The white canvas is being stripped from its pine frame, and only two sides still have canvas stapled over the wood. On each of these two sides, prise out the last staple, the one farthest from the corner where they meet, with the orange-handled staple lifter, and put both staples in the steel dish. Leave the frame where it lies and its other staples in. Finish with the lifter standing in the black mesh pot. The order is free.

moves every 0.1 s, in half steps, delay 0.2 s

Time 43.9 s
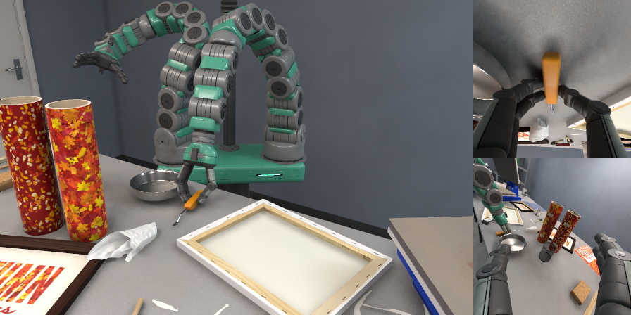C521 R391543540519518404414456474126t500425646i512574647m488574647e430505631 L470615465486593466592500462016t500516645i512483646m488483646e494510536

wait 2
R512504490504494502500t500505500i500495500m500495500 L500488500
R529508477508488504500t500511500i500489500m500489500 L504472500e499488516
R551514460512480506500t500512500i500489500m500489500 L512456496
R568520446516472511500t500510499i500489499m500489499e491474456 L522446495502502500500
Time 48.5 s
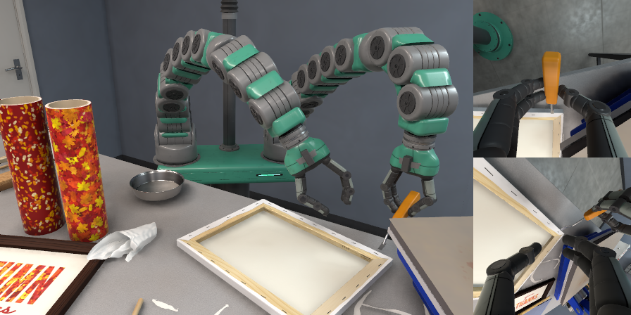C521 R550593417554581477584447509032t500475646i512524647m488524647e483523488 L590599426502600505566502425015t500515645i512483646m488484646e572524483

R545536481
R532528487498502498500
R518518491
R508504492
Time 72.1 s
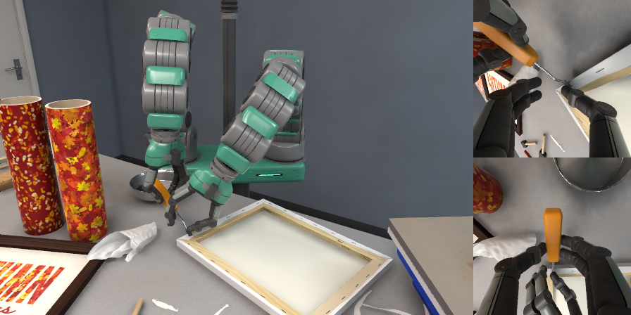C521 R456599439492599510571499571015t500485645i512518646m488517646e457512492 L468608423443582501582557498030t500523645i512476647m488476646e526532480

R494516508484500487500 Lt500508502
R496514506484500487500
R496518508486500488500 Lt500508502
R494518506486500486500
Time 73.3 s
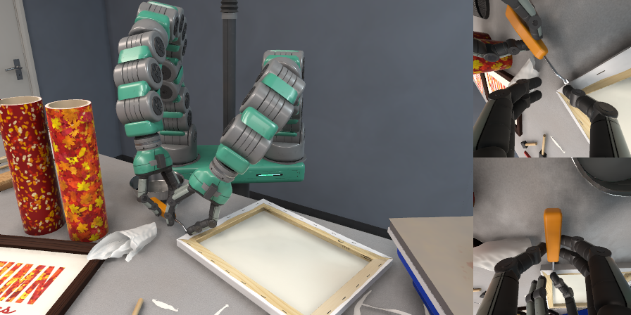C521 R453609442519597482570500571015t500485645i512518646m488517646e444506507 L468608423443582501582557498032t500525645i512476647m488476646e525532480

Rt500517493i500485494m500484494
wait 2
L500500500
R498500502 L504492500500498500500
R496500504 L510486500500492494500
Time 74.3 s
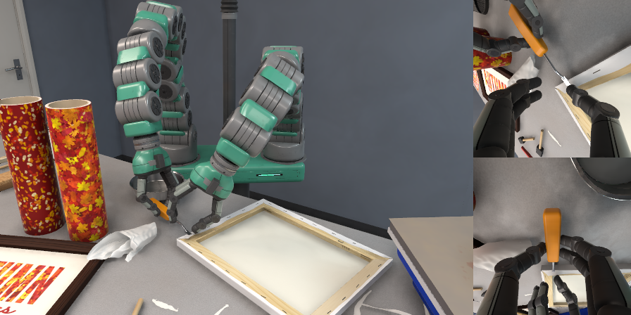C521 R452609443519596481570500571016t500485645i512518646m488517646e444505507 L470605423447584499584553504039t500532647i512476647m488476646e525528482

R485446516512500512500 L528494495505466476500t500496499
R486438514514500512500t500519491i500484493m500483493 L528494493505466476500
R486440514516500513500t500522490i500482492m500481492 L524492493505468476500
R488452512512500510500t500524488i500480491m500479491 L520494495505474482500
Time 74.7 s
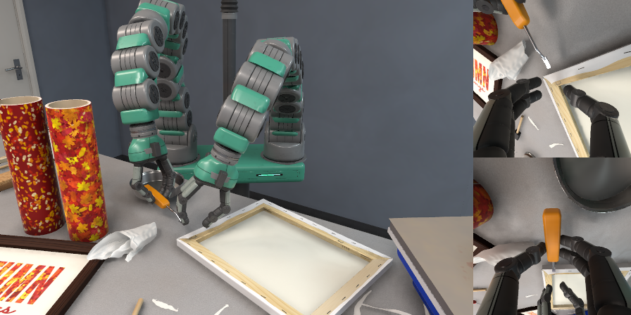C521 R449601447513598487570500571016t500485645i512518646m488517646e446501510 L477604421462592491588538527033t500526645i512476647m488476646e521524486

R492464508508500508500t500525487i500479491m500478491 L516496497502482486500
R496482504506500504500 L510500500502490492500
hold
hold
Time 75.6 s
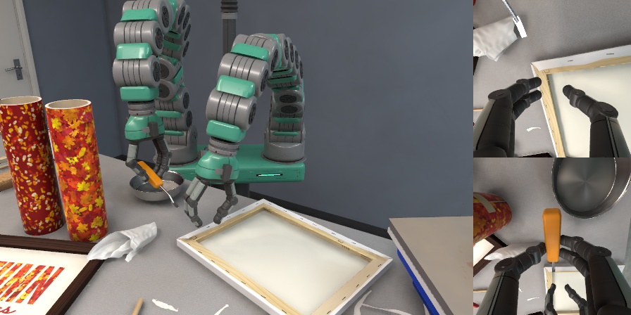C521 R446590450505600497570499571015t500485645i512517646m488517646e449498511 L482602420479597488585524547034t500526646i512475647m488475647e516523487

Lt500535497i500463497m500462497
Li500477495
Lt500513496m500489497
hold
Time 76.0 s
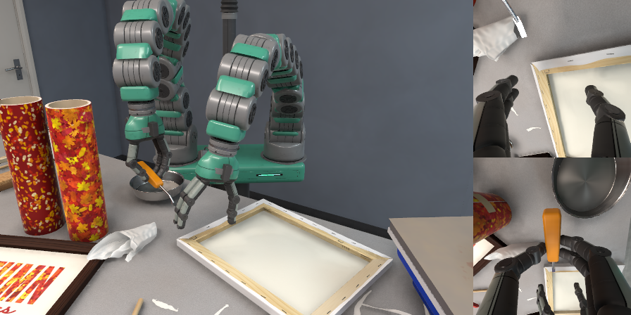C521 R446590450505600497570499571015t500485645i512517646m488517646e449498511 L482602420479597488585524547117t500567648i512433649m488432649e516523487

hold
R500490508502496504500 L498500500502498498500t500495500i500505500m500505500
R499478516502492510500 L498502500502494498500t500488500i500511500m500511500
R493464526503486518500 L494502498502490496500t500488500i500512500m500511500
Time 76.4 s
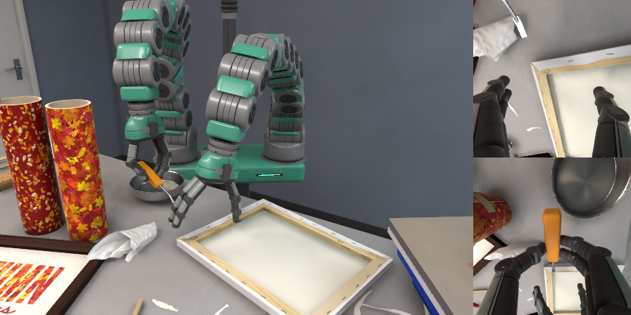C521 R446590450505600497570499571015t500485645i512517646m488517646e449498511 L482602420479597488585524547126t500575645i512427647m488426647e516523487

R485452534507478524500 L492502498504488494500t500490499i500511499m500510499
R473448537509472530500e547490532 L490504498506486494500t500493499i500511499m500510499
R459448541511470534500e549494534 L492506500506484492500t500494500i500512500m500510500
R447450540511468536500 L492504500506484492500t500494500i500513500m500511500
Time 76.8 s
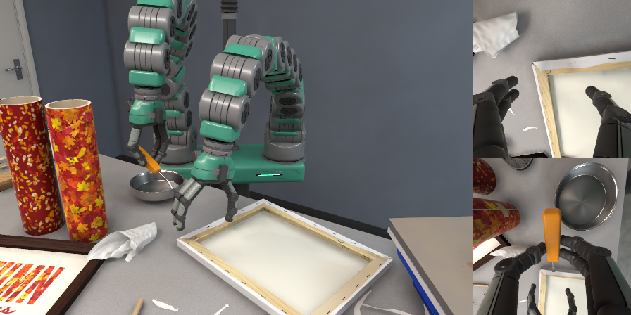C521 R443581456490600499560506580015t500485645i512517646m488517646e455495516 L480603420483598490582520554104t500561645i512441647m488440647e514525486

R441450540511466536500 L488502498506484492500t500494500i500513496m500512499
R437452538511466538500 L490506498508482492500t500492500i500512492m500511496
R435456536511468538500e531494541 L490506498506482492500t500492500i500513486m500512490
R429460530511468538500e511488538 L490504500506484492500t500491499i500512488m500513485
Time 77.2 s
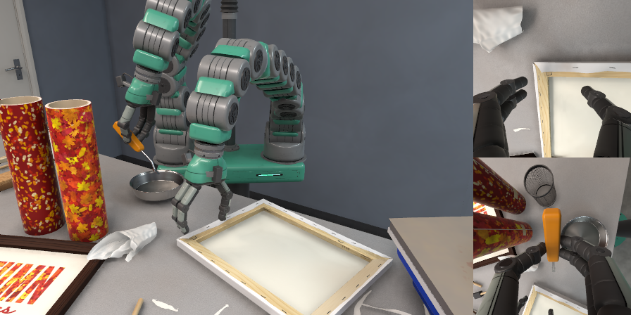C521 R431570464465594500536513592015t500485645i512517646m488517646e464493524 L479604420490599493576512564082t500554645i512457645m488453646e510529483

R425466519511468538500e495486534 L488502498506484492500t500491496i500511492m500511488
R420474507511468536500e487492526 L490506498506484492500t500491492i500510497m500510493
R414482501511468536500e477498519 L492506498506486494500t500490489i500509499m500510498e475536483
R412484495509468536500e469498517 L496512500506490494500t500488487i500512499m500511499e474526487
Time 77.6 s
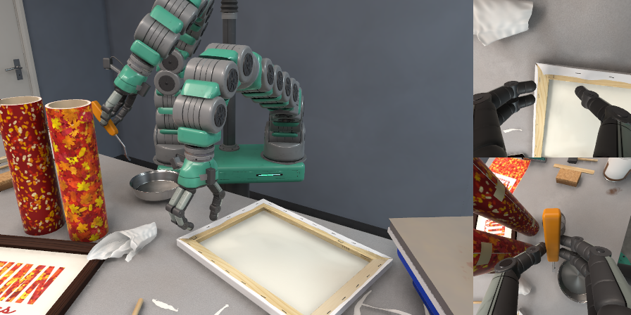C521 R415562470441581495510513599015t500485645i512517646m488517646e467490533 L476605419496600497567505574056t500543643i512471631m488469632e506536479

R414488495509468536500e467504517 L496512500502492496500t500490491i500506499m500512499e478518493
R424492493509468536500e479510517 L498512500t500492496i500505500m500505500e486506500
R440498496509472532500e489516516 L498512500t500494499i500503500m500505500e490498504
R462504501507478524500e500516512 L500510500t500495500i500503500m500503500
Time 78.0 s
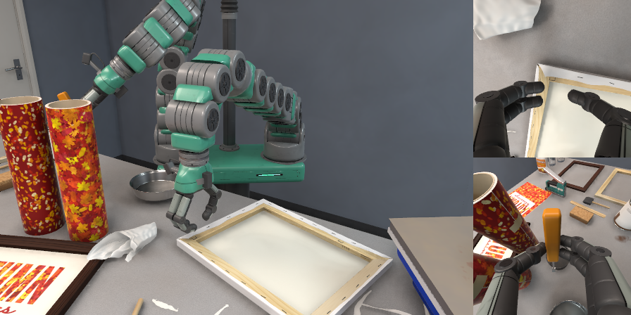C521 R396558469425564485484505599015t500485645i512517646m488517646e461490537 L476607419500600500561500579031t500530630i512482630m488481631e502542476

R482506497503486516500e504512510 L500504500t500493500
R492506500502492508500e504508504 Lt500494500
Lt500494500
Rt500520491i500483493m500482493 Lt500495500
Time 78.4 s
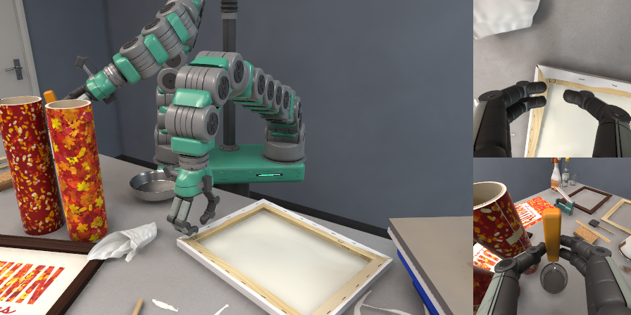C521 R389558468418552476470497595015t500485645i512517646m488517646e460493540 L475609419500600500562500579021t500523630i512485630m488485630e501541477

Rt500517493i500485494m500484494 Lt500499499i500501500m500501500
R500502500 Lt500498499i500500501m500500501
R500516500e498506494 Lt500498498i500502499m500502499
R502534502498500502500e498514488 Lt500494498i500504498m500504498
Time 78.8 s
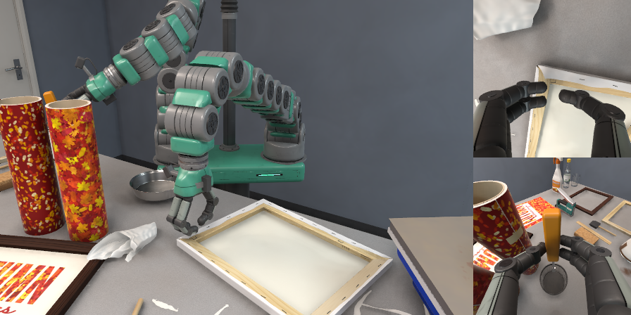C521 R389559468418552475470497595015t500485645i512517646m488517646e460493540 L475609419500600500562500579016t500518629i512485630m488485630e501541477

R504554502498500506500e515530478 L500502500t500499501i500499500m500499500
R504570502498500506500t500519491e535546471 Li500499501m500498501
R504578504498500506500 Li500498501
R504576502498500504500t500522489i500482492m500481492
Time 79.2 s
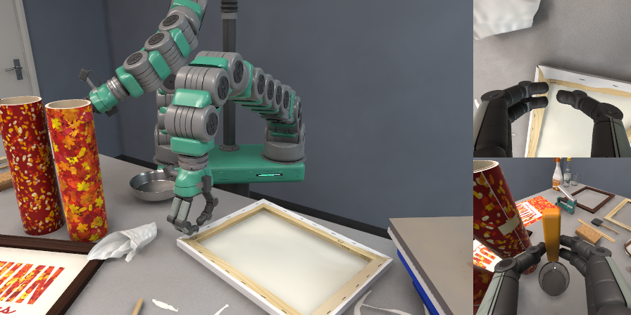C521 R389567468417549475470497595016t500484646i512517646m488517646e461496538 L475609419500600500562500579011t500515629i512487630m488487630e501541477

R504566504500500504500t500524488i500480491m500479491
R502556502500500504500t500525487i500479491m500478490
R502540500498500504500
R504530500498500502500
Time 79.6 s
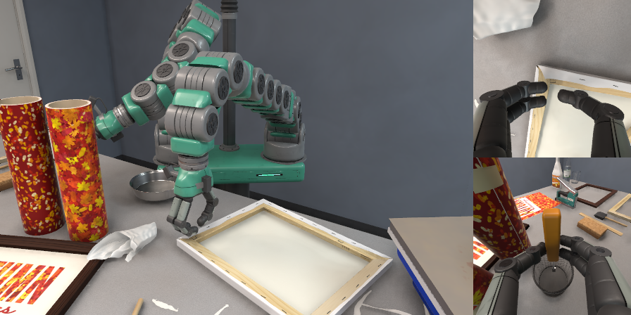C521 R390583469415545474470497595015t500485645i512517646m488516646e471509531 L475609419500600500562500579014t500516630i512485631m488485631e501541477

R502522500500500502500t500523489i500481492m500480492
R500516500t500518492i500486494m500485494
hold
hold
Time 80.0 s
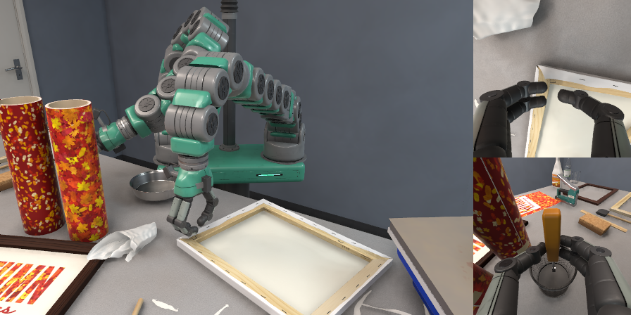C521 R390589469414543474470497595015t500485645i512517646m488516646e476517527 L475609419500600500562500579014t500516630i512485631m488485631e501541477

Ri500485494m500484494
hold
Rt500513495i500489496m500488496
Rt500505499i500496499m500496499
Rt500499500i500501500m500501500
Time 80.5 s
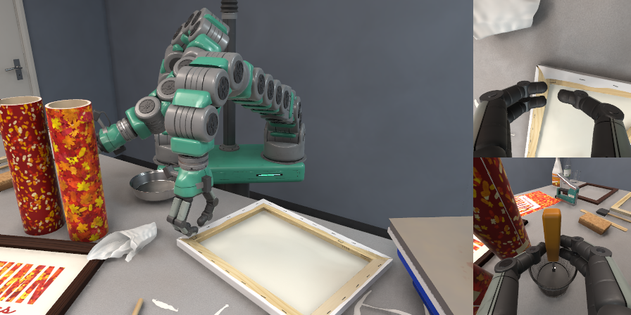C521 R390589469414543474470497595015t500485645i512517646m488517646e477517527 L475609419500600500562500579014t500516630i512485631m488485631e501541477

Ri500501500m500501500
Rt500499499i500502500m500502500
Rt500498500i500502500m500502500
Rt500493500i500506500m500506500
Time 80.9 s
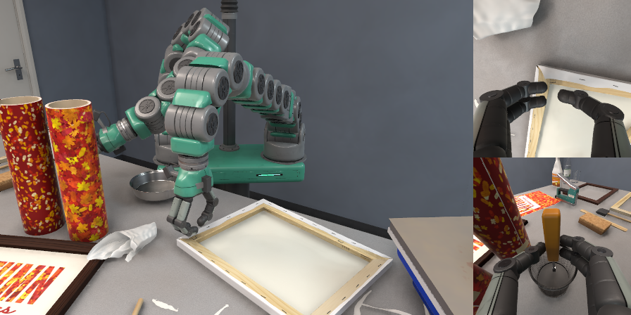C521 R390589469414543474470497595020t500482646i512519646m488519647e477517527 L475609419500600500562500579014t500516630i512485631m488485631e501541477

Rt500487500i500511500m500510500
Rt500489500i500509501
Ri500504501
hold
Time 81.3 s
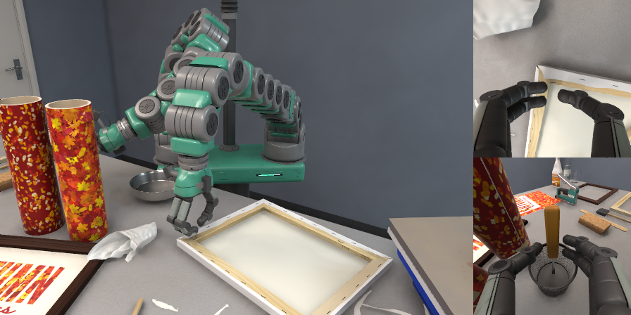C521 R390589469414543474470497595035t500474646i512526646m488525647e477517527 L475609419500600500562500579014t500516630i512485631m488485631e501541477

hold
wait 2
R508494502
R518486507i500501500 L500504500
R532476509 L500506500
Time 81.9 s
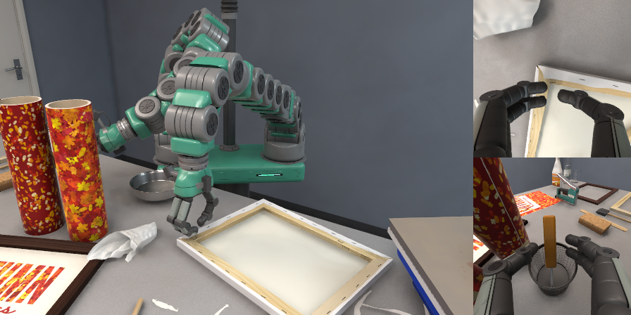C521 R390589469414543474470497595042t500470646i512528647m488529647e477517527 L475609419500600500562500579014t500516630i512485631m488485631e501541477

R542468511 L500510500
R542464515500504496500 L500512502
R535462521498510492500 L502514502502498498500
R523464525497522482500 L502514502
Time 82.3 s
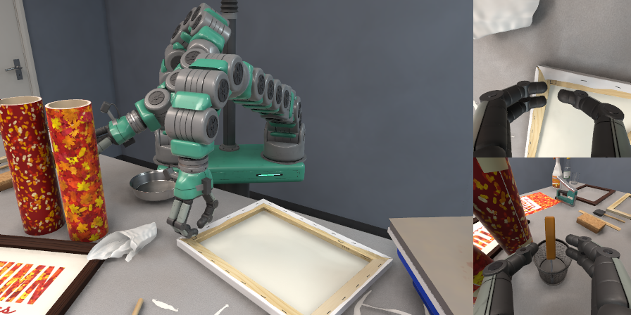C521 R397584472414544474470497595043t500470646i512529647m488529647e478513532 L475610419500600500562501579014t500516630i512485631m488485631e501541477

R507466532497532472500 L500516500500498500500
R495468538499540464500 L500512500
R491466540499542462500 L500510500
R489468544499544462500 L500508500
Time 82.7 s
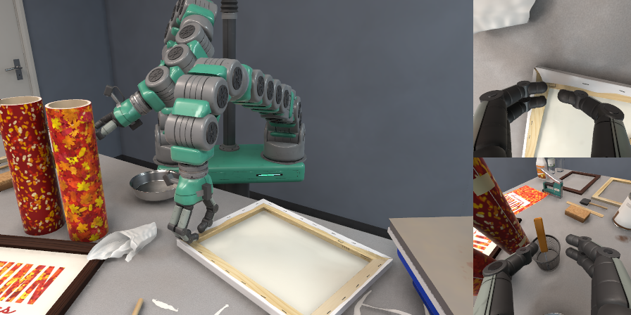C521 R401576478419557488487503599043t500470646i512529647m488529647e469500536 L476614419500600500560500580014t500516630i512485631m488485631e500542477

R489466542497544460500 L500506498
R485468542495544460500 L500506498
R479470541493544462500 L500506500
R465476537489542464500 L500506500
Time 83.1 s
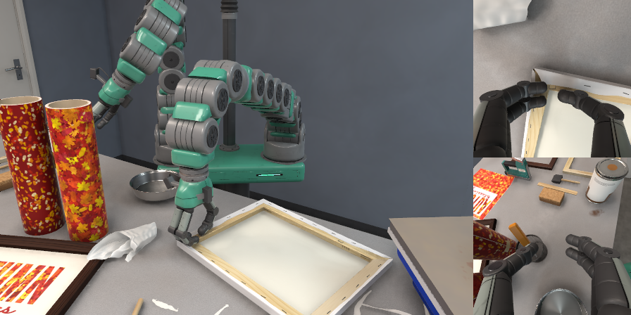C521 R400569488440579509520503598043t500470646i512529647m488529647e446487537 L476615419500600500560500580014t500516630i512485631m488485631e500542477

R449484532483540465500e397486539
R437486532479540465500 L500504502
R433488530477540467500
R433490530477540467500
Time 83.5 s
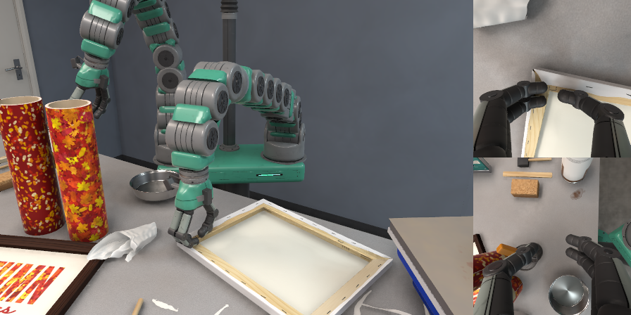C521 R392565495468594514550504587043t500470646i512529647m488529647e423482544 L476616419500600500560500580014t500516630i512486630m488485631e500542477

R437490528479538469500 L500502500
R449490522483530475500 Li500499501
R465494517488520486500
R484498509494510494500
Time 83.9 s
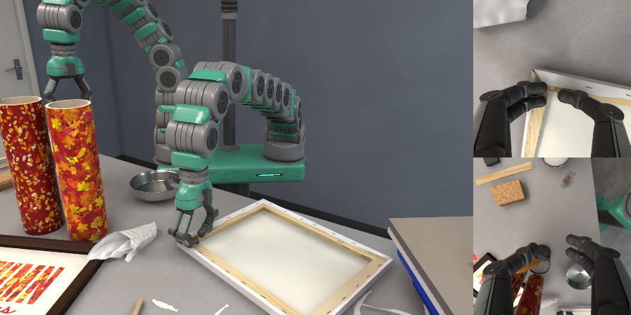C521 R379563502495600504573501568043t500470646i512529647m488529647e399484558 L476616419500600500560500580014t500516630i512486630m488485631e500542477

hold
hold
Lt500497500i500502501m500503500
Lt500495500i500505500m500505500
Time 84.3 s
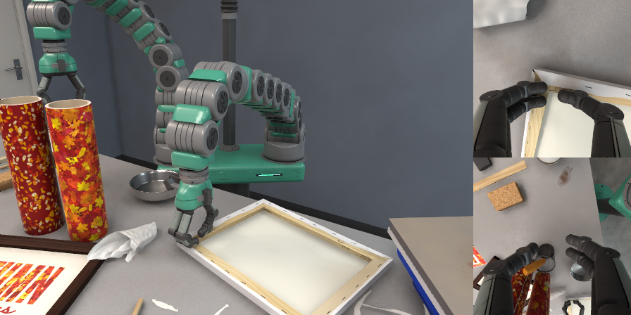C521 R376562503500600500577500563043t500470646i512529647m488529647e393486563 L476616419500600500560500580014t500516630i512486630m488485631e500542477

Lt500495500m500505500
Lt500496500i500505500m500505500
Lt500496500i500504500m500505500
Lt500501500i500499500m500505500
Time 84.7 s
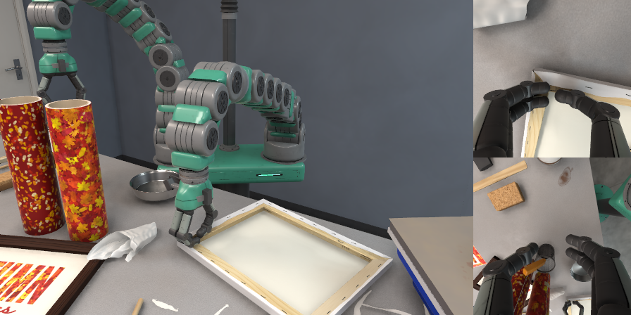C521 R376562503500600500577500563043t500470646i512529647m488529647e393486563 L476616419500600500560500580006t500512630i512489630m488489631e500542477

L500502500m500505500
Lm500505500
Lm500505500
Lt500499500m500500499
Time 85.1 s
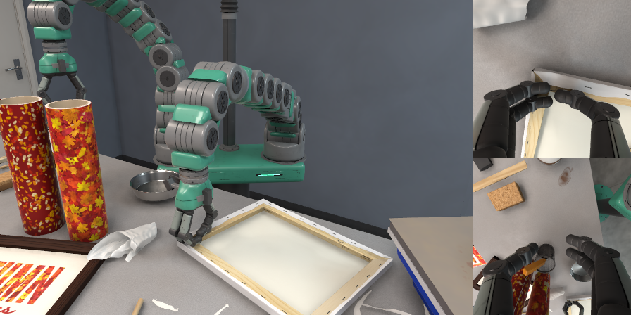C521 R376562503500600500577500564043t500470646i512529647m488529647e393486563 L476616419500600500560500580003t500512630i512489630m488495631e500542477

Lt500497499i500502500m500501499
Lt500496498i500503499
Lm500501499
hold
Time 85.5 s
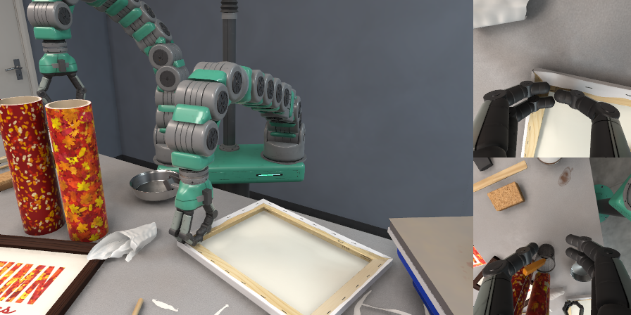C521 R376562503500600500577500564043t500470646i512529647m488529647e393486563 L476616419500600500560500580001t500511629i512489630m488497630e500542477

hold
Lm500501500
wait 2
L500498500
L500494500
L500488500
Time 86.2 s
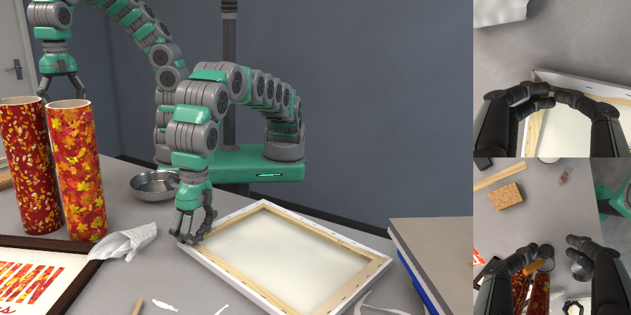C521 R376562503500600500577500564043t500470646i512529647m488529647e393486563 L476616419500600500560500580000t500511629i512489630m488498629e500542477

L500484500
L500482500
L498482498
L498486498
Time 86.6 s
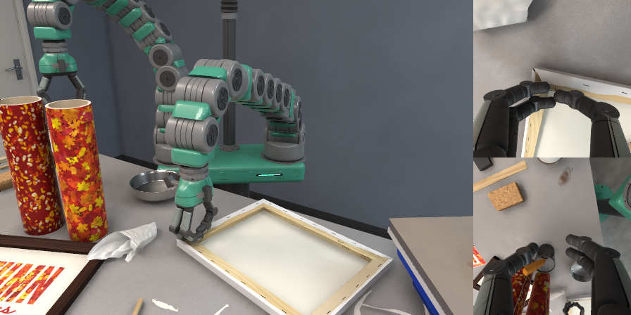C521 R376562503500600500577500564043t500470646i512529647m488529647e393486563 L476614420500600500560500580000t500511629i512489631m488498629e501542477

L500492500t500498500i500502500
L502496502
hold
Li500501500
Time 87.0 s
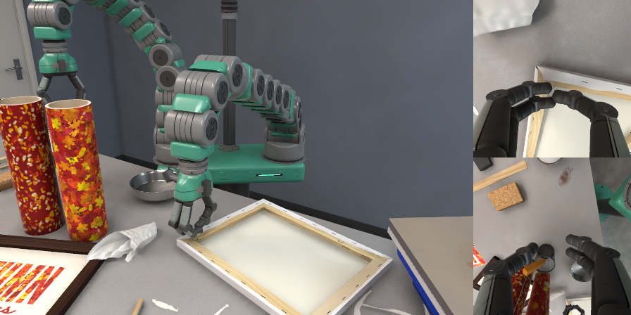C521 R376562503500600500577500564043t500470646i512529647m488529647e393486563 L475611419500600500560500580000t500509628i512492629m488498629e500542477

L500500500t500498500
hold
Lt500498499i500501500
hold
Lt500500499i500500501m500499500
L500496500t500503501i500497501m500496501
L502494498t500506501i500494501m500491501
L502490496t500508501i500492501m500489501
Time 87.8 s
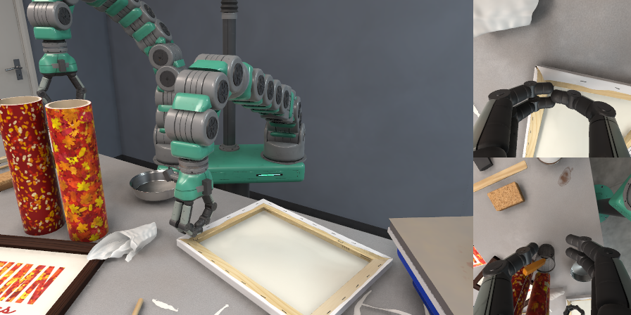C521 R376562503500600500577500564043t500470646i512529647m488529647e393486563 L476611419500600500560500580000t500507628i512494629m488497630e501541477

L502486496m500491500
L502486496
L502490498t500502500i500498500
hold
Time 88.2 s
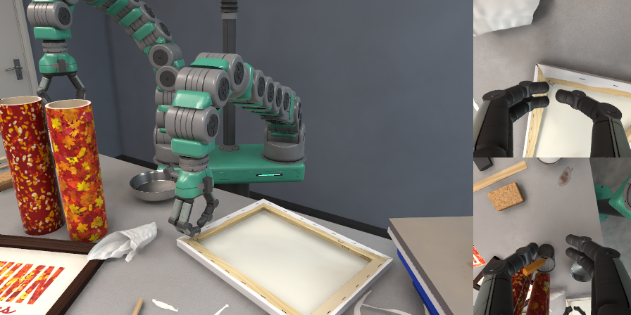C521 R376562503500600500577500564043t500470646i512529647m488529647e393486563 L476609419500600500560500580010t500514629i512487631m488488631e501542476

hold
hold
L500506500500504500500
L500510500500508500500
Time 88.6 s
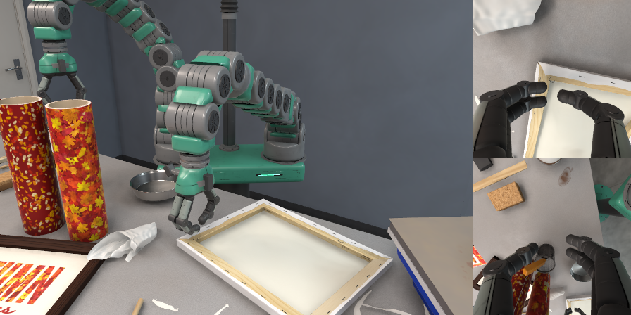C521 R376562503500600500577500564043t500470646i512529647m488529647e393486563 L476607419500600500560500580014t500516629i512485631m488486630e501543476

L500516500500512500500
L500520498500516500500
L500522496500516500500
L500520496498514500500
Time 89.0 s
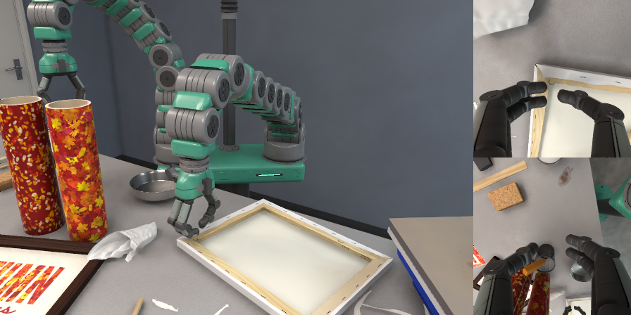C521 R376562503500600500577500564043t500470646i512529647m488529647e393486563 L476610419500600500566500575014t500516629i512485631m488485630e501543476

L500516498498510502500
L500512500500506502500
L500512502
L498510500
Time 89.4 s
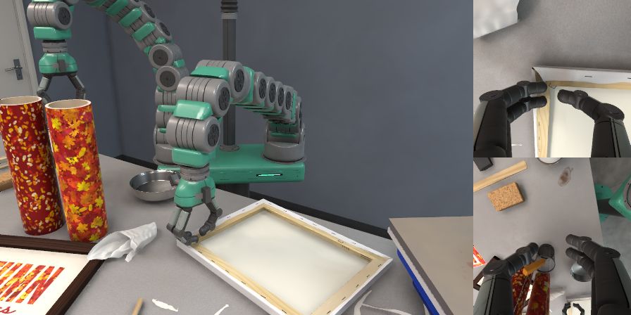C521 R376562503500600500577500564043t500470646i512529647m488529647e393486563 L476614418500600500573500569014t500516629i512485631m488485630e502543476

L500506500
L500504500
hold
hold
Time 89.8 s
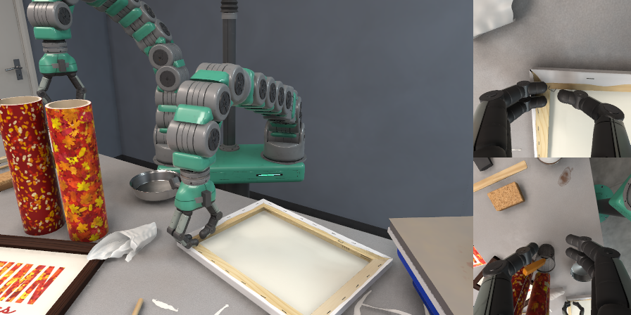C521 R376562503500600500577500564043t500470646i512529647m488529647e393486563 L476616418500600500573500568014t500516629i512485631m488485630e502544476

Lt500496500i500502500m500503500
L500502498t500494500i500505500m500505500
L498502498
Lt500496500i500504500m500505500
Lt500502500i500500501m500505500
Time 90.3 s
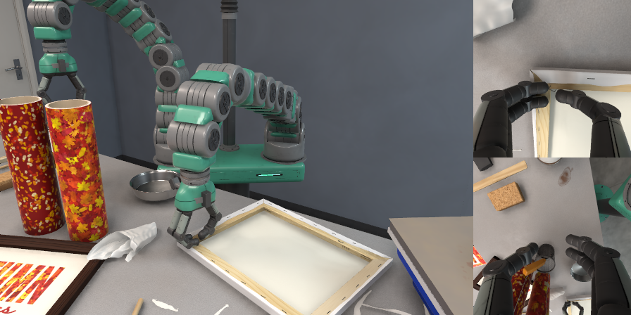C521 R376562503500600500577500564043t500470646i512529647m488529647e393486563 L476616418499600500573500568007t500512629i512488630m488488630e502544476

Lm500505500
Lm500505500
Lm500505500
Lm500505500
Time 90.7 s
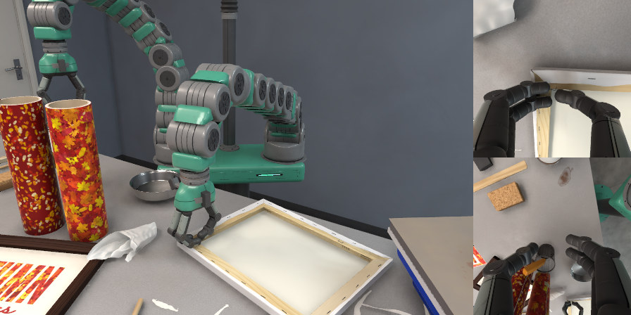C521 R376562503500600500577500564043t500470646i512529647m488529647e393486563 L476616418499600500573500568004t500513629i512489630m488494630e502544475

Lt500499500m500499500
Lt500496499i500502499m500500499
Lt500496498i500503499m500500499
hold
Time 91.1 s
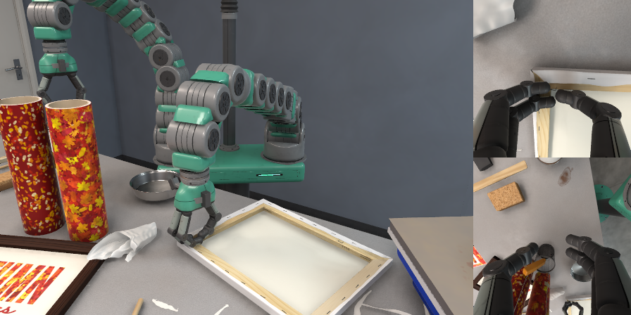C521 R376562503500600500577500564043t500470646i512529647m488529647e393486563 L476616418499600500573500568003t500513629i512489630m488497630e502544475

hold
hold
Lt500497499m500501500
hold
